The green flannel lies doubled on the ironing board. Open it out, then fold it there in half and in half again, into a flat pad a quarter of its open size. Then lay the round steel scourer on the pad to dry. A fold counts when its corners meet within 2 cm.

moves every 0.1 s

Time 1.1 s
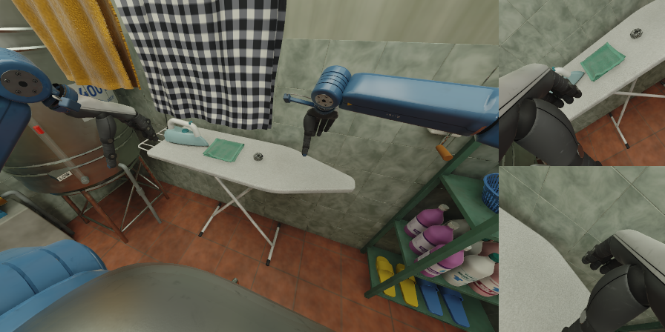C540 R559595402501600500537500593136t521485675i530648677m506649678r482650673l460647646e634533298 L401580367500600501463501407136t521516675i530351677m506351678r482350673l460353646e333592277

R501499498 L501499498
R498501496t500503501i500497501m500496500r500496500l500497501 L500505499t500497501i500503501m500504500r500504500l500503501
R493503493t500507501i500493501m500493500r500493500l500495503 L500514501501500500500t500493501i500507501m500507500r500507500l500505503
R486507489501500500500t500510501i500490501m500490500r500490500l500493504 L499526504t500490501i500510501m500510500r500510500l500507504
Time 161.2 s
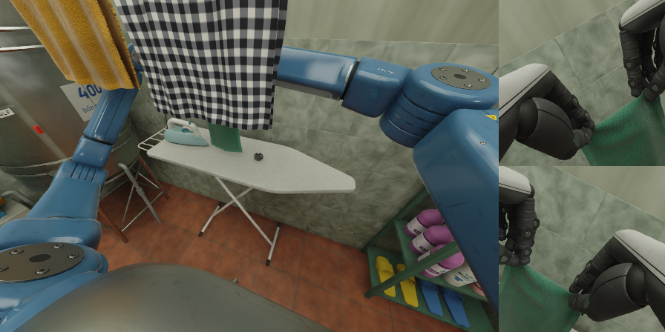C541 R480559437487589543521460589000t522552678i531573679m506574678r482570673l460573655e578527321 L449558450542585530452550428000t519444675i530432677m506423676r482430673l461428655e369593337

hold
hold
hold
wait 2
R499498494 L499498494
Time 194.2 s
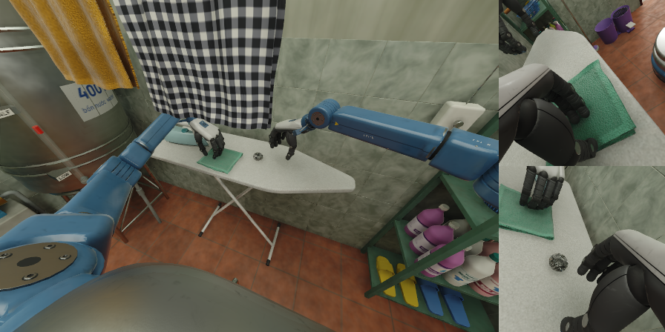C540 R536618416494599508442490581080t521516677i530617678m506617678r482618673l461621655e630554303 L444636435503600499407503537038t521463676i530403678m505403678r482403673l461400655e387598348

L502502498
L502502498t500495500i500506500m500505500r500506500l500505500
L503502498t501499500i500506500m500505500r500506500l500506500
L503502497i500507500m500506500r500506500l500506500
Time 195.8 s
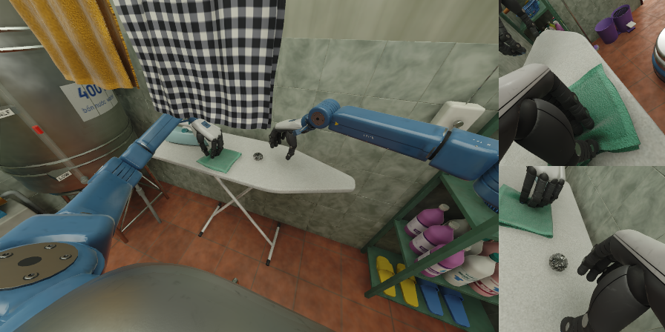C540 R536618416494599508442490581080t521516677i530617678m506617678r482618673l461621655e630554303 L447635434503600499407503537018t521466677i530428678m505425678r482430673l461427656e387599348

L501499498t500492500i500502500m500502500
L502494498t501487498i499502499m500501499
L503488497t501482497i499506498m501503498
L504483497t502480495i499508497m501505498
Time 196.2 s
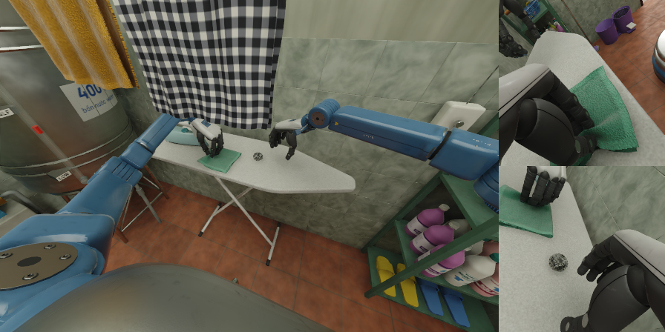C541 R536618416494599508442490581080t521516677i530617678m506617678r482618673l461621655e630554303 L447633433503600498407503537006t521457676i529430678m506428677r482430673l461427655e387598348

L504481497
L504482498i499509497
L503485498t502485496m500504499
L502491498t502484496
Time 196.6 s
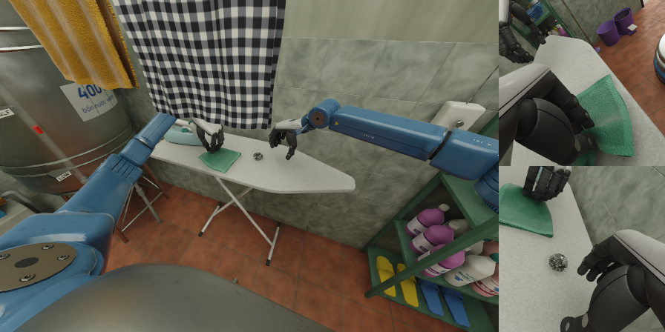C541 R536617416494599508442490581080t521516677i530617678m506617678r482618673l461621655e630554303 L449627433503600499407503537003t521455676i530430678m506430677r482430673l461427655e387596349

L501496498
Lm500505498
Lt502484496
Lt502483496
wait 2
L503495497502500503500e503495504
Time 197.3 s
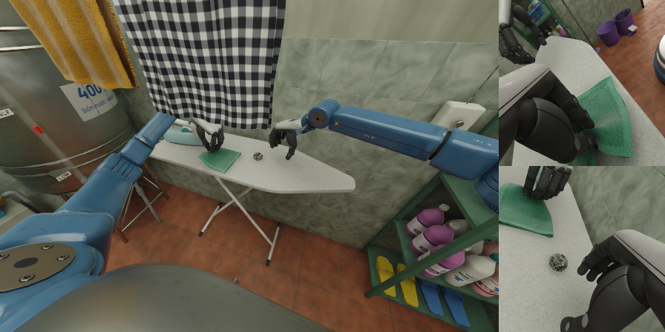C541 R536618416494599508442490581080t521516677i530617678m506617678r482618673l461621655e630554303 L449626433503600498407504537002t520454677i529430678m505430678r482430673l461427655e387596349

L507491494504500508500e502492504
L511489492505500512500
L513489491506500515500
L514491490507500516500e506489508
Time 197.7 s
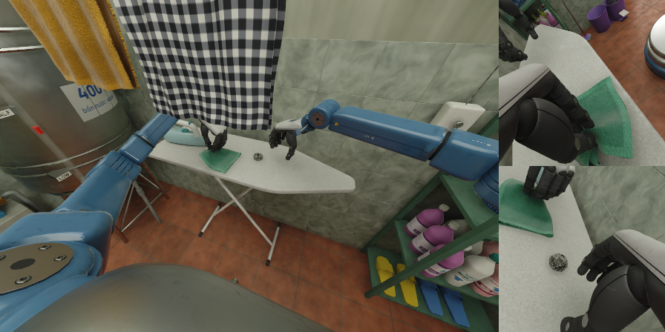C541 R536618416494599508442490581080t521516677i530617678m506617678r482618673l461621655e630554303 L451624431490599504408489537002t520454677i529430678m505430678r482430673l461427655e387593351

L515493490507501516500t503483495e505484509
L515498490507501515500e507487509
L516502490507500515500
L515506490506500515500e514495509
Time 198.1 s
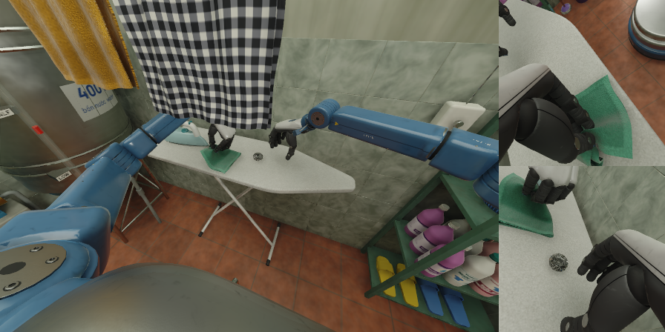C540 R536618416494599508442490581080t521516677i530617678m506617678r482618673l461621655e630554303 L456622428466593514414463535002t520454677i529431678m506431678r482430673l461427655e389588353

L514509491506500515500e514491510
L512510492506500514500e513491509
L511510493506500513500e514494508
L507507495504501508500e511497506
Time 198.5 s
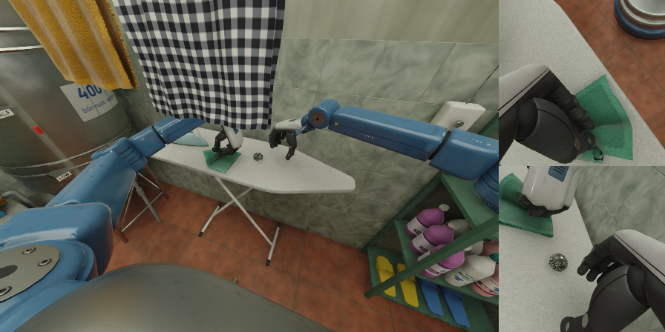C541 R536618416494600508442490581080t521516677i530617678m506617678r482618673l461621655e629554303 L461627425444580522426439529002t520454677i529431678m506431678r482430673l461427655e393584357

L503502496502501503500e506499503
L500499498
hold
R500499498
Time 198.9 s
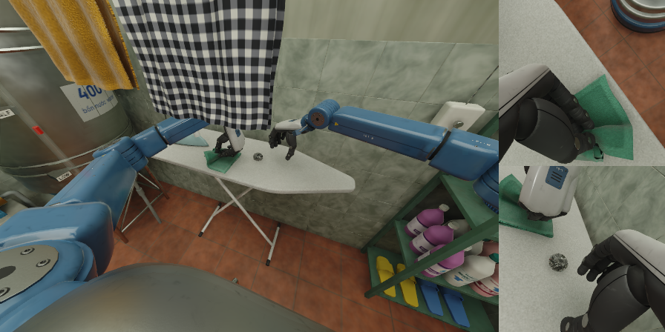C541 R535618416494599508442490581080t521516677i530617678m506617678r482618673l461621655e630554303 L461628425441577524428437529002t520454677i529431678m506431678r482430673l461427655e393584357

hold
hold
L505502497
L508505495
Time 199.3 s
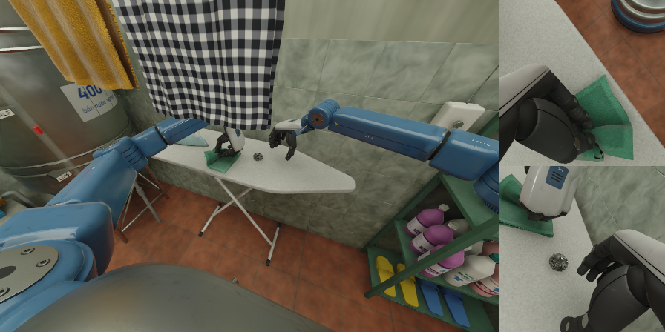C541 R535618416494599508442490581080t521516677i530617678m506617678r482618673l461621655e629554303 L461628425442578524428437529002t520454677i529431678m506431678r482430673l461427655e394584357

L509507494
L508506495
L505503497
L502500498
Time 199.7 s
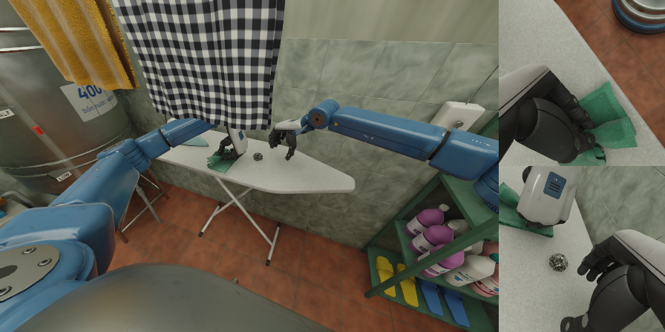C541 R535618416494599508442490581080t521516677i530617678m506617678r482618673l461621655e629554303 L465631423442578524428437529002t520454677i529431678m506431678r482430673l461427655e395586357

hold
hold
hold
hold
L504499497499500499500
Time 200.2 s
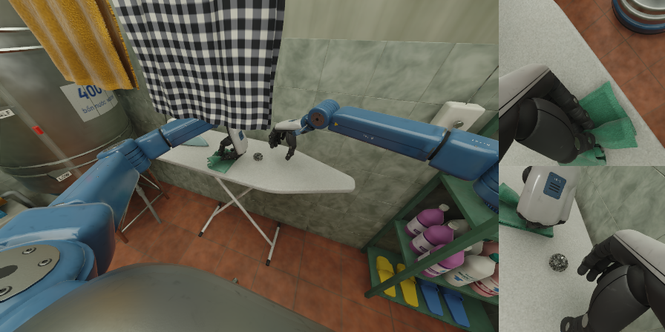C541 R535618416494599508442490581080t521516677i530617678m506617678r482618673l461621655e629554303 L465631423442578524428437529002t520454677i529431678m506431678r482430673l461427655e395586357

L508500496498500497500
L509500496498500496500
L508500496499500497500
L505499497500500498500
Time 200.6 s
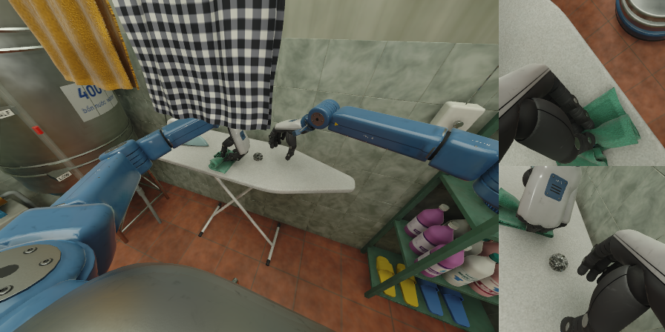C541 R535618416494599508442490581080t521516677i530617678m506617678r482618673l461621655e629554303 L469632422446581522425441531002t520454677i529431678m506431678r482430673l461427655e396587357

L502499498
hold
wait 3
Lt502486497i500503499m500499499r500497500l500497500
Lt502492498i500494500m500492500r500491500l500493500
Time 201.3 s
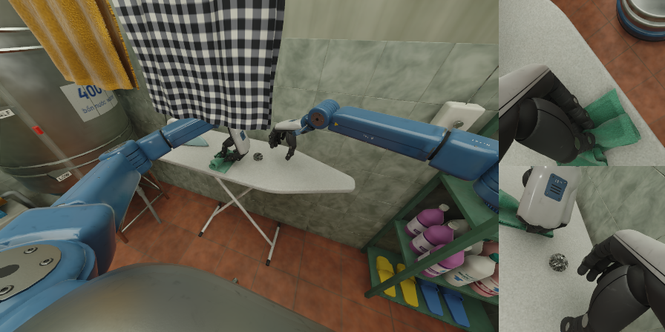C541 R535618416494599508442490581080t521516677i530617678m506617678r482618673l461621655e629554303 L469632422446581522425442530002t520453677i530429678m505429678r482428673l461426655e396587357

Lt501496500i500487501m500487500r500491500l499489500
Li500486501m500488500r500490500l500493499
Li500490499m500492500l500493500
Li500496499m500497500r500496500
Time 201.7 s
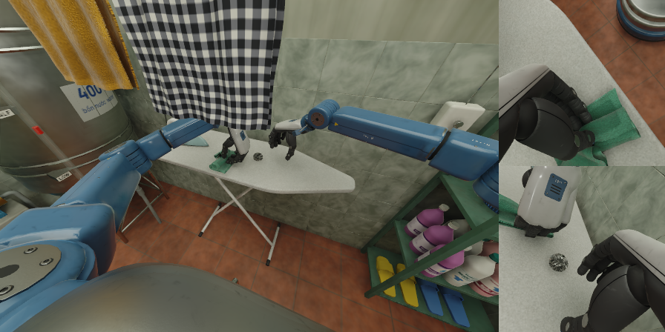C541 R535618416494599508442490581080t521516677i530617678m506617678r482618673l461621655e629554303 L469632422446581522425442530013t521450677i530415678m505416678r482417673l461415655e396587357

Li500501499m500500501l500497500
Lm500501500
Li500502500
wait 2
L500498498497500494500t500504500i500497500m500497500r500496500l500496500
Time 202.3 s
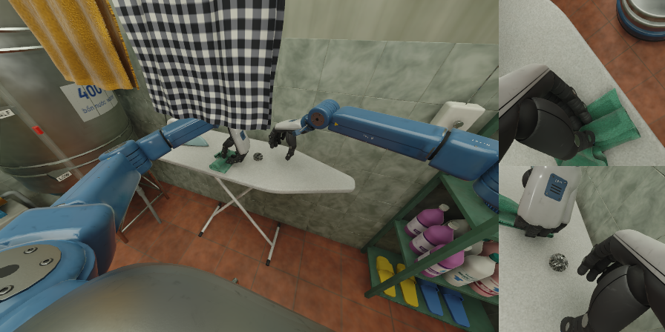C541 R535618416494599508442490581080t521516677i530617678m506617678r482618673l461621655e629554303 L469632422447582522424443531012t521450677i530417678m505417678r482416673l461413655e396587357

L499498499495500487500t500507500i500493500m500493500r500493500l500493500
L498498499493499484500t500508500i500493500m500492500r500492500l500492500
L497499499493499483500i500495500l500495500
L498499500493500483500
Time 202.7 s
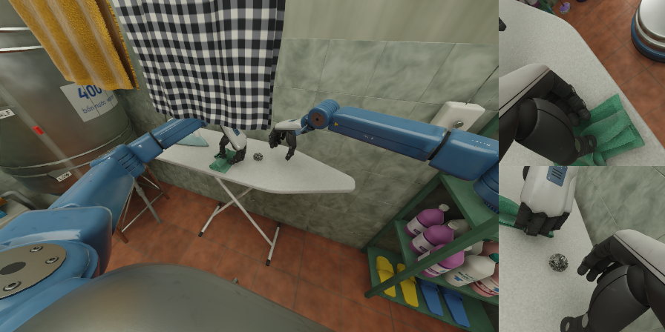C541 R535618416494599508442490581080t521516677i530617678m506617678r482618673l461621655e630554303 L470632422468594513413465535027t521458677i530409678m505409678r482408673l461405655e390590354

L498499500493500483500
L499499499493499483500
L501499498493499484500
L506500496493500485500
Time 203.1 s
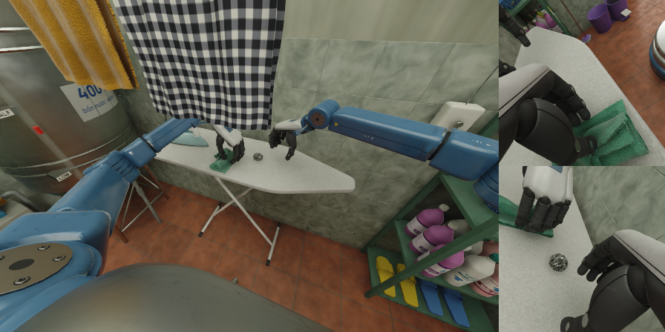C540 R535618416494599508442490581080t521516677i530617678m506617678r482618673l461621655e630554303 L471632421492600503407492537029t521459677i530409678m505408678r482408673l461405655e386593350

L512500494494500486500
L516500492495500488500e504509499
L516501492496500491500t501498499
L515502492497500494500
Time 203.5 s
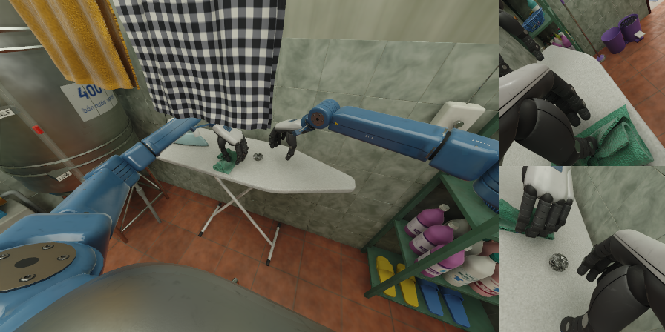C540 R535618416494599508442490581080t521516677i530617678m506617678r482618673l461621655e630554303 L477632419507600497407508537030t521461677i530409678m505408678r482408673l461405655e386597348

L514502493498500496500t501496499
L509502495499500498500
hold
Lt501495499
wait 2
Lt500495499
L502500497
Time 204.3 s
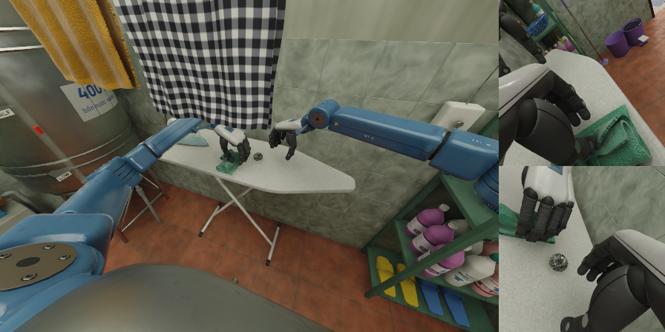C540 R536618416494599508442490581080t521516677i530617678m506617678r482618673l461621655e630554303 L480632418511599496408511537029t521459676i530409678m505408678r482408673l461405655e386598348

L502492497t500495500
L501481498t500498500i500497500m500498500r500498500l500498500
L496473501500498500500t501503500i500495500m500495500r500495500l500495500
L489471504500495500500t500506500r500496500
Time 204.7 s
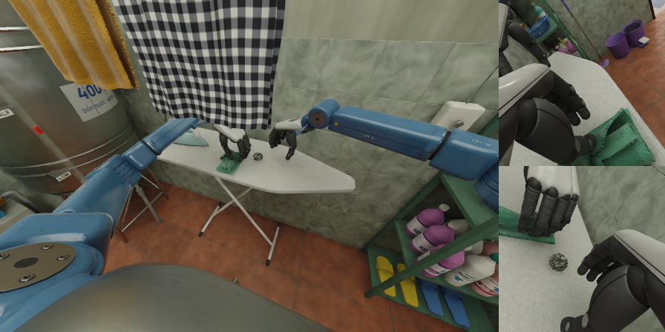C541 R535618416494599508442490581080t521516677i530617678m506617678r482618673l461621655e629554303 L480626418511599496407511536029t521456676i530406678m505406678r482406673l461403655e386596349

L477478509501490502500t500506500
L467487513501485503500
L461493516501483503500t500502500
L461494517501483503500
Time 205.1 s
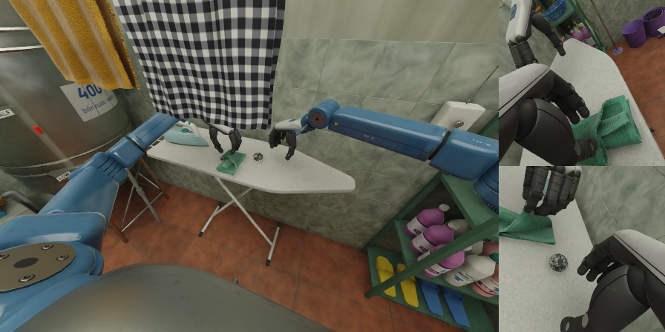C540 R535618416494599508442490581080t521516677i530617678m506617678r482618673l461621655e630554303 L469620422508600498402508520037t521462676i530404678m505403678r482403673l461400655e377591345

L469495513501486503500e483490491
L478497508501490502500
L489498504501495501500
L497499500500498501500
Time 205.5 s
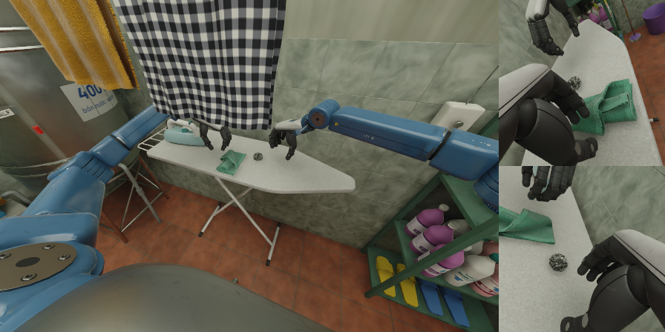C540 R536618416494599508442490581080t521516677i530617678m506617678r482618673l461621655e630554303 L456619428506600500400506501037t521463676i530404678m505403678r482403673l461400655e371588341

L501499498
hold
Li500501500m500501500r500502500l500501500
L501500499500502497500t500497500i500504500m500504500r500505500l500505500
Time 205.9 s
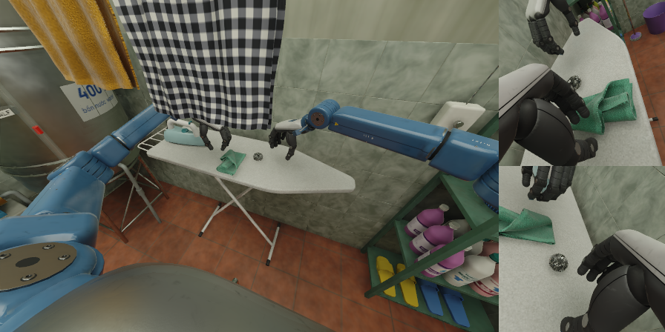C541 R536618416494599508442490581080t521516677i530617678m506617678r482618673l461621655e630554303 L456619428505600499400505501037t521463676i530404678m505404678r482403673l461400655e371588341

L502503500500504493500
L502507501499507489500t500497500i500504500m500504500l500504500
L502509502498508487500t500501500i500499500m500499500
L502511502497509486500t500498500i500501500m500501500
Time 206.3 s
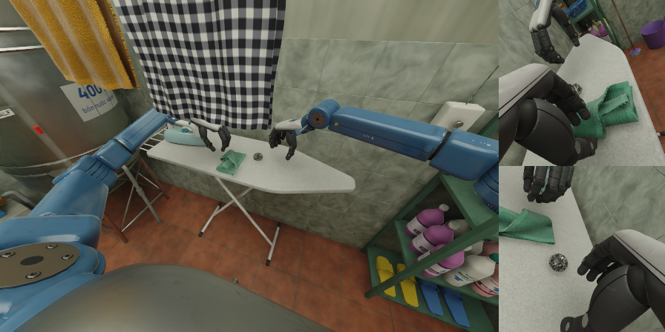C540 R536618416494599508442490581080t521516677i530617678m506617678r482618673l461621655e630554303 L458622429519598497402520510030t521460676i530408678m505408678r482408673l461405655e373592341

L503511502497509485500t500501500
L503512502498509486500t500497500i500502500m500502500
L503511502498508487500
L503512500498505491500t500500501
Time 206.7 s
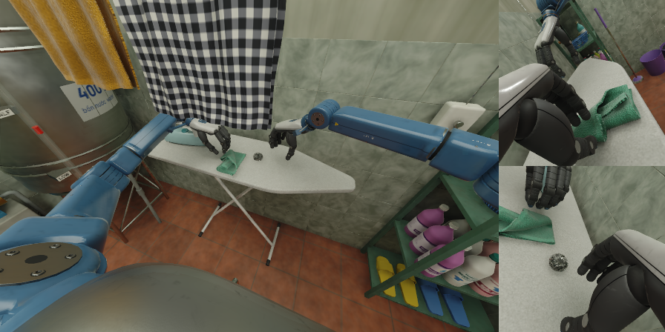C541 R536618416494599508442490581080t521516677i530617678m506617678r482618673l461621655e630554303 L459626430538592491410539520029t522459676i530409678m505409678r482408673l461405655e380600343

L503515499499502495500t500501500
L503516499499501497500t500498500i500502500m500501500
L501515499499500497500t500499500i501500500
L501509498i500499500
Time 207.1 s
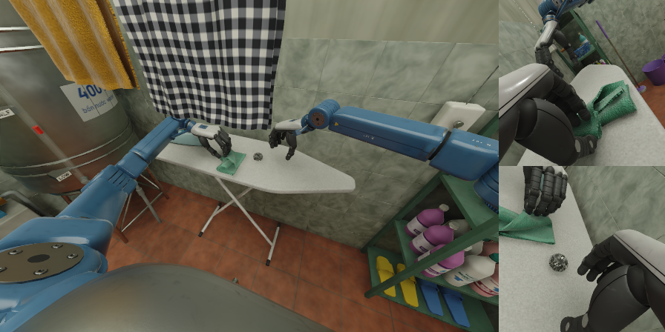C541 R536618416494599508442490581080t521516677i530617678m506617678r482618673l461621655e630554303 L461633430546588488415548523026t522457676i530410678m505409678r482408673l461405655e383604343

L501503498500500500500i500499500
hold
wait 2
L501500498t499500500i500501500m500501500r500502500l500501500
L502501498t500497500i500504500m500504500r500505500l500504500
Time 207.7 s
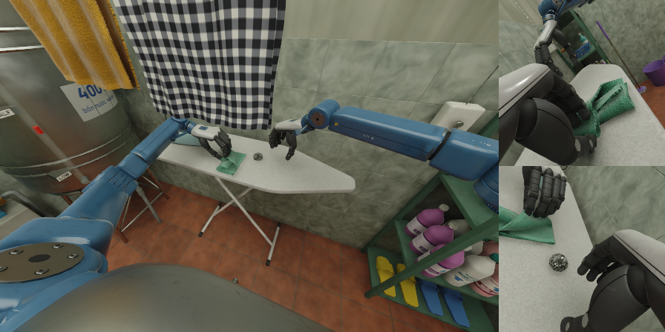C540 R536618416494599508442490581080t521516677i530617678m506617678r482618673l461621655e630554303 L461634430546588488415548523025t522456676i530410678m505410678r482409673l461406655e383604343

L503502498t500496500r500506500l500505500
L504502498i500504500m500505500r500506500
L503501498t500498501i500505500m500505500r500505500l500504500
L503500498t499498501m500505500r500505500l500504500
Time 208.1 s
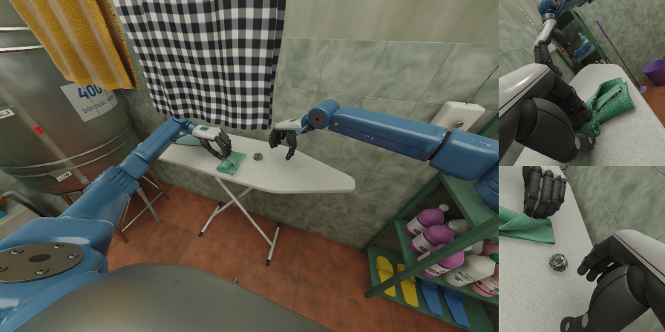C540 R536618416494599508442490581080t521516677i530617678m506617678r482618673l461621655e630554303 L462635430547588488415548523015t522451676i530414678m505415678r482416673l461411655e384605343

L503500497t499498501i500505500m500505500r500506500l500504500
L503499497t499496500i500505500m500505500r500506500l500504500
L502498498t500495500i500505500m500505500r500506500l500504500
L502498498t500495500i500506500m500505500r500506499l500504500
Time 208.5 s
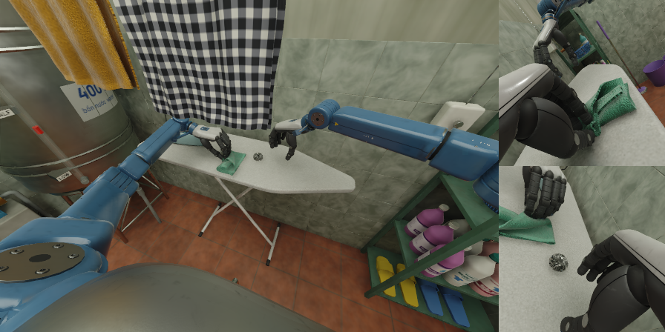C540 R536618416494599508442490581080t521516677i530617678m506617678r482618673l461621655e630554303 L463635430547588488415548523007t521448677i530419678m505420678r482422673l461415655e384605343

L502498498t500495500i500506500m500506500r500506499l500505500
L502498499t501494500i500507500m500506500r500506500l500505500e504496505
L501498499t501493499i500508499m500506499l500505500
Lt501495499i500506499m500502499r500502500l500505500
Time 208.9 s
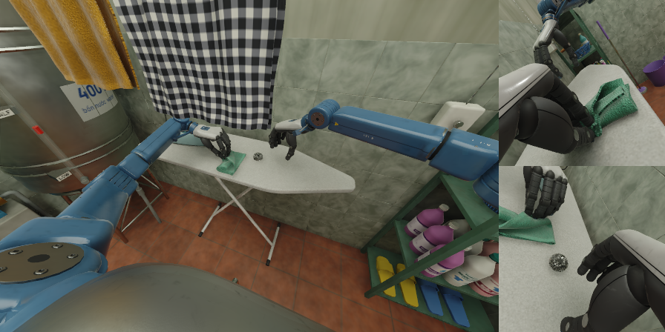C540 R536618416494599508442490581080t521516677i530617678m506617678r482618673l461621655e630554303 L463634430547588488415548523000t521446678i530424680m505426679r482430673l461422655e383604343

L501499498t501489496i499508497m501504498l500505500
Lt502483495i499510496m501505498
Lt502480494i499512496
Lm500505498
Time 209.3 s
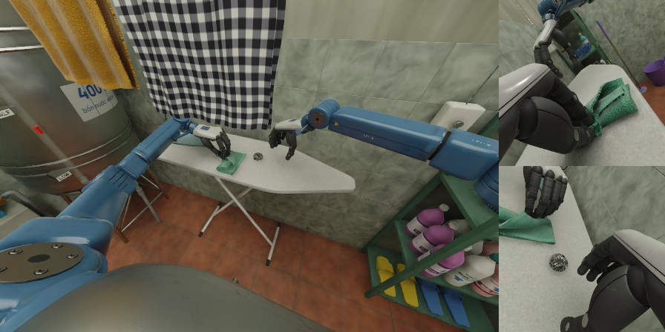C541 R536618416494599508442490581080t521516677i530617678m506617678r482618673l461621655e630554303 L463634430546588488415548523000t521444678i531424680m506427678r482430673l461427655e383604343

hold
Lt502482494m500505498
hold
L501498498500500501500
L505492498501497505500m501505498
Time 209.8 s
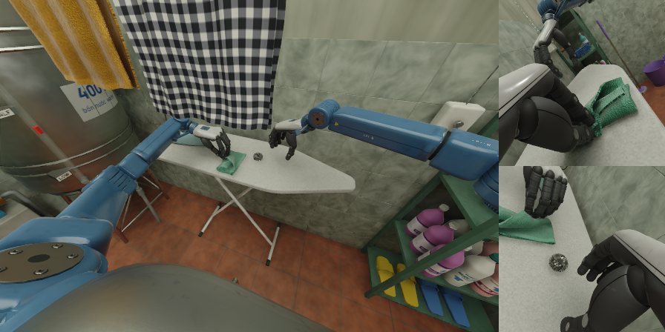C541 R536618416494599508442490581080t521516677i530617678m506617678r482618673l461621655e630554303 L463634430546588488415548522000t521443677i531424680m505428678r482430673l461427655e383604343

L508487498502494510500t502482494
L511483497503493512500
L512483498504491513500
L512486499503489512500
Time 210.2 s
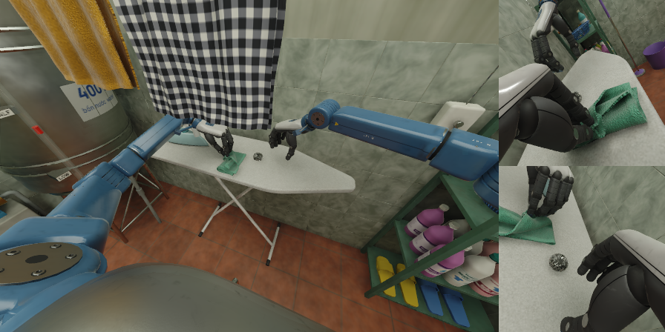C541 R536618416494599508442490581080t521516677i530617678m506617678r482618673l461621655e630554303 L467629430531595494406531514000t520440677i531424680m506431677r482430673l461427655e379599342

L511490500501487510500
L512492501500486509500i498512496
L512492502500486509500
L513493502501486510500
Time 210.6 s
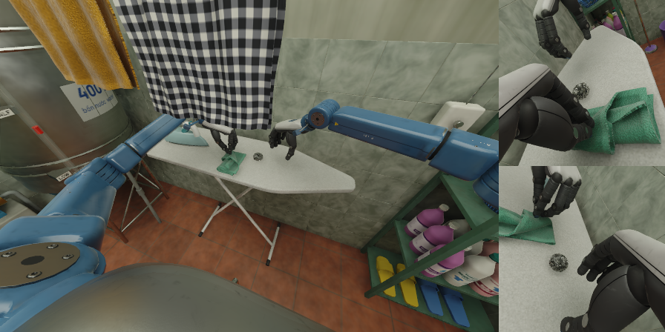C541 R536618416494599508442490581080t521516677i530617678m506617678r482618673l461621655e630554303 L470626431518598498402518497000t520438676i531427679m506429678r482430673l461427655e376595343

L513493501501486510500
L511493501501489508500
L508495501501492506500t501502500i499500499m500497500r500496500l500496500
L505497500501495503500
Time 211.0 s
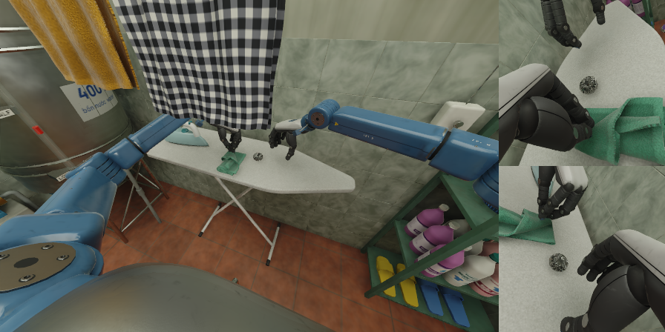C540 R535618416494599508442490581080t521516677i530617678m506617678r482618673l461621655e630554303 L474624433503600500403503478000t520439676i530427679m506429678r482430673l461426655e378592345

hold
Lt502498500m499500500
Lt502497499m500501500
Li501498500
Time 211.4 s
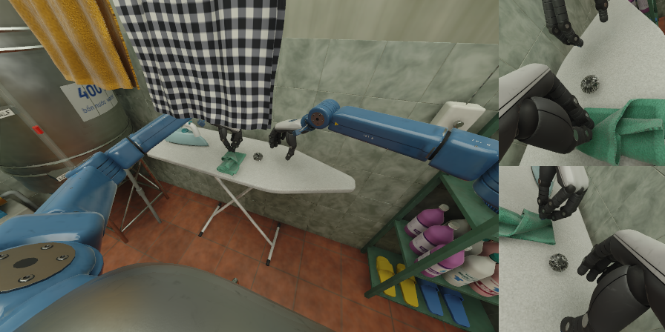C541 R535618416494599508442490581080t521516677i530617678m506617678r482618673l461621655e630554303 L475624433503600501403503476000t519442677i530429678m506427678r482426673l461423655e378591345

Lt502498499i501497500
Lt502497499i501497500
Li500497500
Li500497500
Li500497500
Li501497500
Li501497500
Li501497500
Li500497500
Lt502498499
Li500496500
Li501496500
Lt502496499i501497500
Li501497500
hold
Lt501497499i500496500
Li500496500
Li501496500
Li501496500
Li501496500
L498499498500500498500i501492502
L492499496501502493500t501500500i501496500m500498500r500498500l499498500
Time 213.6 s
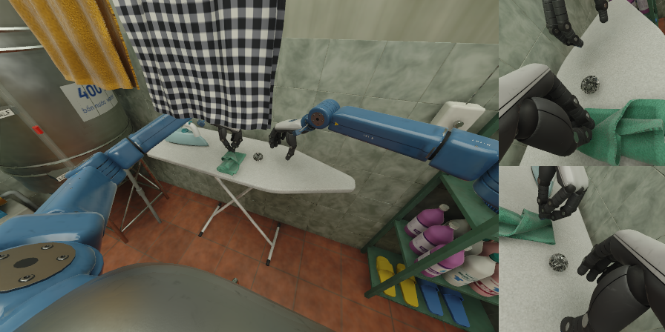C541 R535618416494599508442490581080t521516677i530617678m506617678r482618673l461621655e630554303 L475624433504600501403504476000t519443676i531429678m506427678r482426673l461423655e377592345

L484499495502503487500t501503500i501492501m500497500r500497500
L479499494503503484500t501508500i502488501m500493500r500493500l500494500
L478499495503503483500t501504500i500497499m500498500r500498500l500498500e479509478
L479499495503504482500t501505500i500491500m500496500r500496500l500496500
